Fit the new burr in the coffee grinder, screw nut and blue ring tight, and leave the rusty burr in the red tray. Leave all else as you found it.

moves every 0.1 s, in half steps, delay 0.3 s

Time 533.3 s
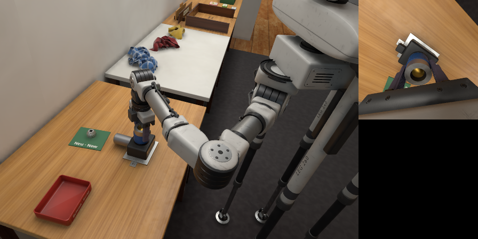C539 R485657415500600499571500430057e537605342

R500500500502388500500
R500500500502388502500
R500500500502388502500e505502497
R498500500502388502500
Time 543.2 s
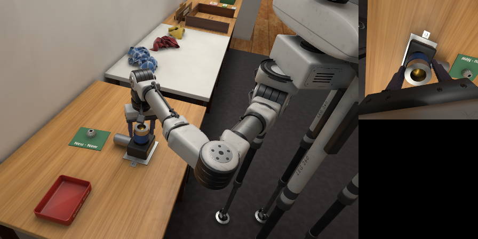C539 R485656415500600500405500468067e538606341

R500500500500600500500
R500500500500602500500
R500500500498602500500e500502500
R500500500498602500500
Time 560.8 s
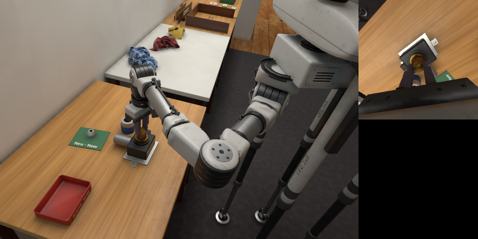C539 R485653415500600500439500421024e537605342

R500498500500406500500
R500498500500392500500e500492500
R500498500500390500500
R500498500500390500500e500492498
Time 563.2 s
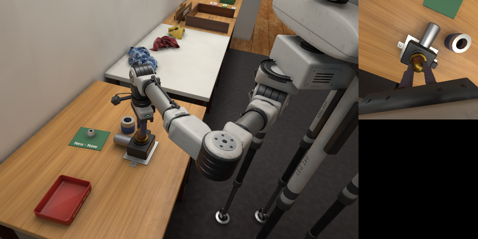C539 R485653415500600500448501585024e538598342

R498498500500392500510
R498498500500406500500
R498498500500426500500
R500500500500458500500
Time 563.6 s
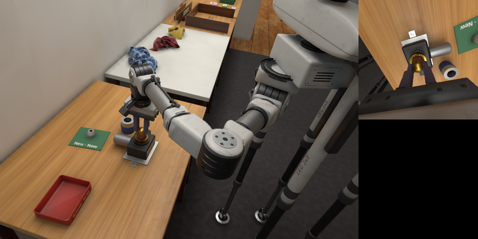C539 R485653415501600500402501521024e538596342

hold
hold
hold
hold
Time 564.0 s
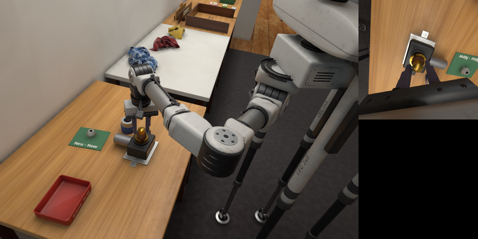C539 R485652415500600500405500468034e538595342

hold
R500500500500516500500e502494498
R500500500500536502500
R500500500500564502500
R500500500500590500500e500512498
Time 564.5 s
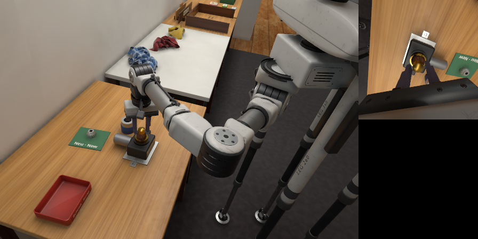C539 R485653415500600500404500471034e538594342

R500500500500604500500
R500500500500606500500e500504500
R500500500498606500500
R500500500498606500500
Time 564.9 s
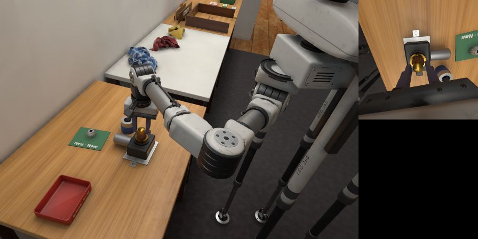C539 R485653415500600500405500530034e538596341

R500500500500606500500e498510502
R500500500500606500500
R500500500500606502500e500508500
R500500500500606500500
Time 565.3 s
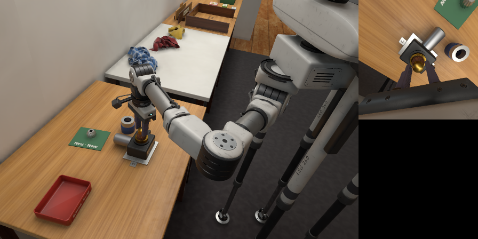C539 R485653415500600500445500584034e538597342

R500500498500606500500e500506500
R500500500500606500500
R500500500498606502500e498502502
R500502500498606502500
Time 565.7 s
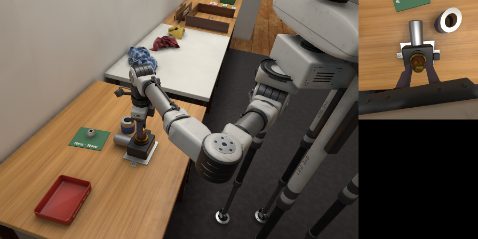C539 R485653415500600501529499596034e538600341

R500500500500606500500e502502498
R500500500500604500500
R500498500500604500500
R500500500500606500500e500504500
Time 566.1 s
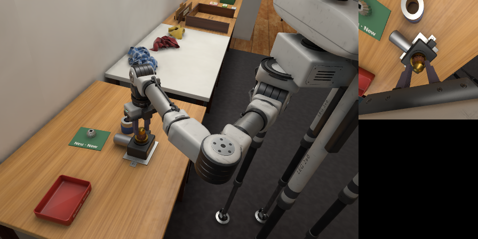C539 R485653415500600500588500547034e538601341

R500500500500606502500
R500500500500606502500
R500500500500606500500e500502498
R500500500498606500500
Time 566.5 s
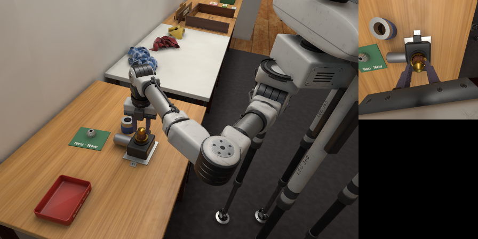C539 R485653415500600500596500472034e538602341

R500500500498606502500
R500500500500606502500e500502500
R500500500500606500500
R500500500500606500500
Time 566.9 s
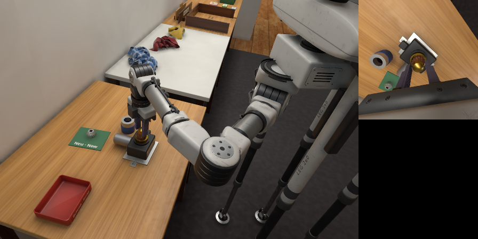C539 R485653415500600500557500418034e537603342

R500500500500606500500e500504500
R500500498500604500500
R500500500500590500500e500500500
R500500500500572500465
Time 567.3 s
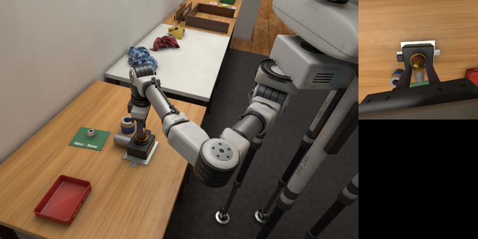C539 R485653415500600500473500404034e537604342

R500500500500544500500
R500500500500514500500
R500500500500474500500
R500500500500440500500e500494500
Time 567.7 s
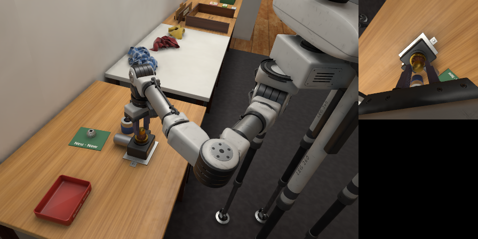C539 R485652415500600500429500429034e537604342

R498500500500414500500
R500500500500398500500
R500500500500390500500e500492500
R500500500500388500500
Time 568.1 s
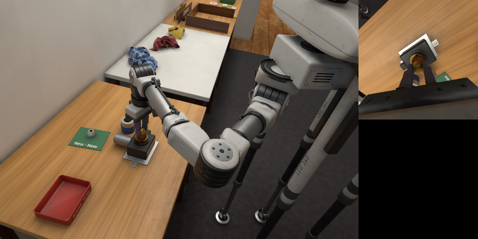C539 R485652415500600500450500413024e537604342

R498500500500386500500
R498500500500388500500e498492500
R498500500502388500500
R500500500502388500500
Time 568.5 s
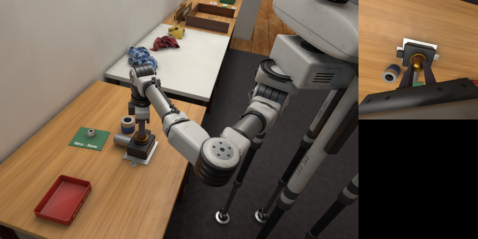C539 R485652415500600500528500404024e537603342

R500500500502388500500e500496500
R500500500502388500500
R500500500502388500500e502490500
R498500500502388500500
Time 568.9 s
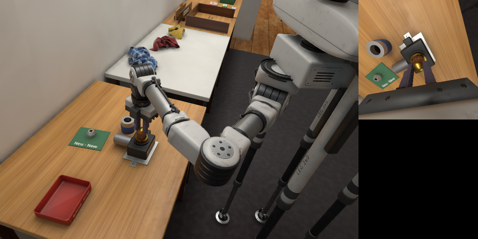C539 R485652415500600500593500464024e537602342

R500500500502388500500
R500500500502386500500e500492502
R500500500500386498500
R500500500502388498500e502490498
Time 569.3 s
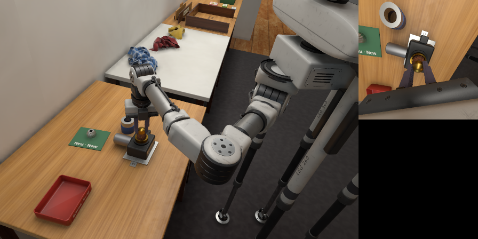C539 R485652415500600500594500535024e538601341

R500500500502388498500
R500500500502388498500
R500500500502388498500e502496498
R500500500502388500500
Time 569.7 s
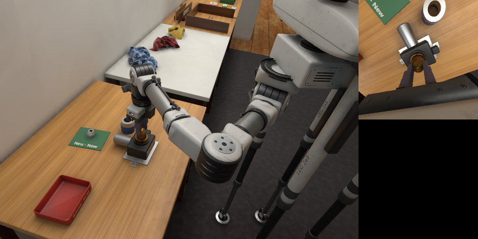C539 R485652415500600500528500596024e538599341

R500500500502388500500e505490497
R500500500502388500500
R500500500502388500500e505490497
R500500500502388500500
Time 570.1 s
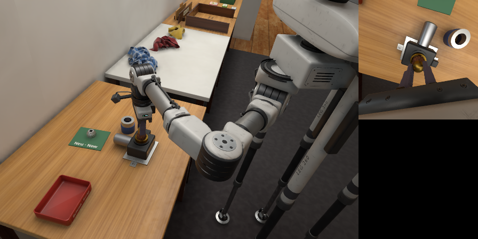C539 R485652415500600499448500586024e538597342

R500500500502388500500e502488500
R500500500502390500510
R500500500502406500500
R500500500502426500500
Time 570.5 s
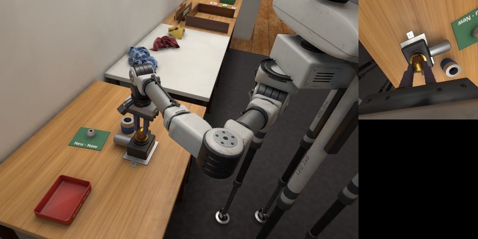C539 R485652415500600499405500530024e538596342

R500500500500458500500
hold
hold
hold
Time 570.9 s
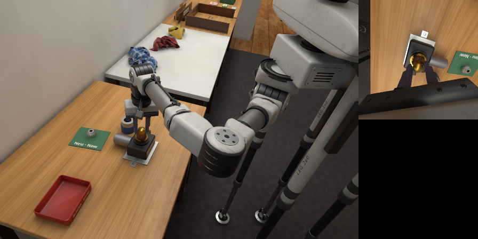C539 R485652414500600500405500469034e538594341

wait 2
R500500500502516502500e502496500
R500500500502536502500
R500500500500564500500
R500500500498590500500e495508503
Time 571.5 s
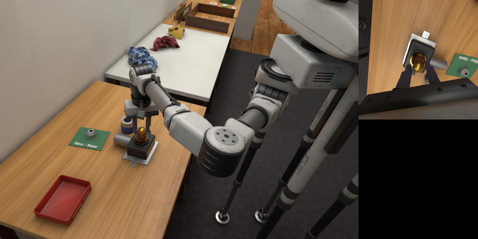C539 R485652415500600500405500468034e538594341

R498500500498604502500
R500500500500606502500e500508500
R500500500500606500500
R500500500500606500500
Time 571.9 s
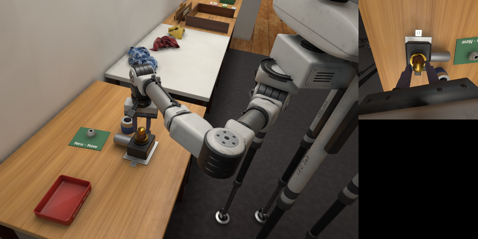C539 R485652415500600500401500510034e538595341

R500500500498606500500e498504502
R500500500498606502500
R500500500500606502500
R500500500500606500500e500504500
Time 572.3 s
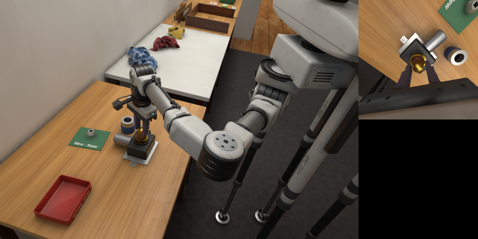C539 R485652415500600501445499583034e538598341

R500500500498606500500
R500500500498606500500
R500500500500606500500e498510502
R500500500500606502500
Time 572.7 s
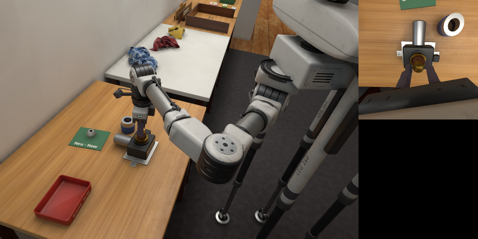C539 R485652414500600501510499600034e538599341

R500500500500606502500e500504500
R500502500498606502500
R500500500498606502500e500502500
R500500500500606500500
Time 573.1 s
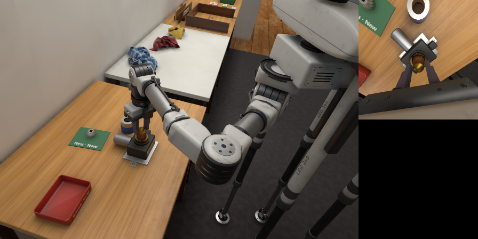C539 R485652415500600501583500556034e538601341

R500500500500606500500e498504500
R500500500500606500500
R500500500498606502500e500500498
R500500500500606502500
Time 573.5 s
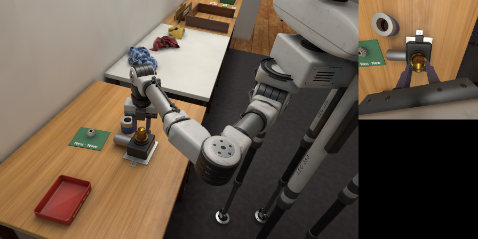C539 R485652415500600500600500491034e538602341

R500500500500606502500e500500500
R500500500500606500500
R500500500498606500500
R500500500498606502500e500500500
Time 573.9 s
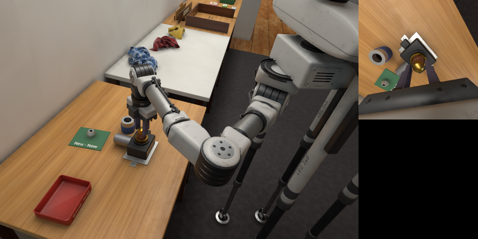C539 R485652415500600500565501424034e538603341

R500500500500606502500
R500500500500604500500
R500502500500590500500
R500500500500572500466e500498500
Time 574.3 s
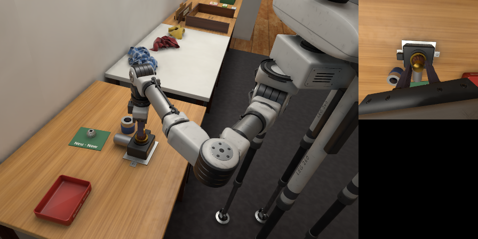C539 R485652415499600500482500402034e538603341

R500500498500544500500
R500500498500514500500
R500500500500474500500
R498500500500442500500
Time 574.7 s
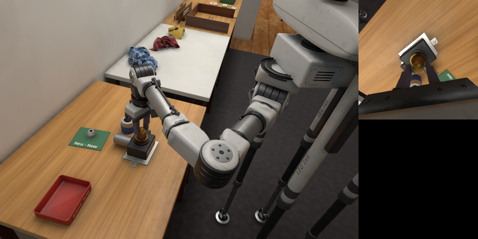C539 R485652415500600501433500426034e538605342

R498500500500414500500e500492498
R498500500500396500500
R498500500500388498500
R498500500500386498500
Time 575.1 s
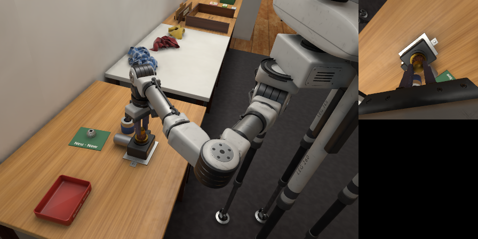C539 R485652415500600501449500414024e538604341

R498500500502386500500e500492502
R498500500502386500500
R498500500502388500500
R498500500502388500500e500496498
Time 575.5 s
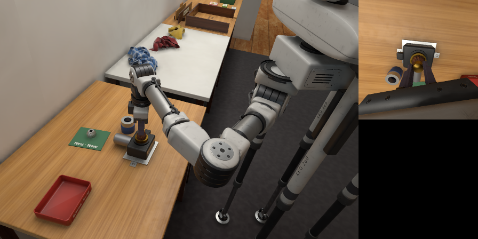C539 R485652415500600500527500404024e537603342

R498500500502388500500
R498500500502386500500e502492500
R498500500502386500500
R498500500502388500500e502492498
